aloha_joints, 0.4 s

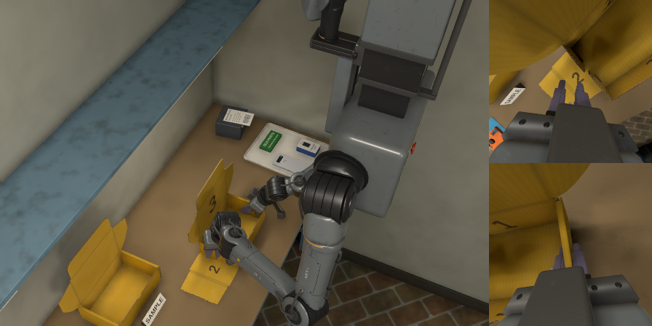R joints 1 21 -59 87 28 -49 37, 390 -95 27, 56 1 -83, 1 -100 -1, 13. L joints -8 18 -21 105 -29 -74 0, 388 171 103, 27 0 -96, -79 -58 -21, 21. Torso joints 626. Base. Camera -88 1005 1603, 27 -61 -74, -91 -42 2
[-0.140, 0.323, -0.370, 1.826, -0.499, -1.292, 0.001, 0.23, 0.012, 0.367, -1.029, 1.522, 0.483, -0.849, 0.654, 0.14, 0.626, 0.000, 0.000, 0.000]

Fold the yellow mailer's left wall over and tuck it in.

[-0.158, 0.543, -0.607, 1.875, 0.081, -1.168, 0.271, 0.03, 0.012, 0.361, -1.049, 1.488, 0.513, -0.798, 0.657, 0.04, 0.626, 0.000, 0.000, 0.000]
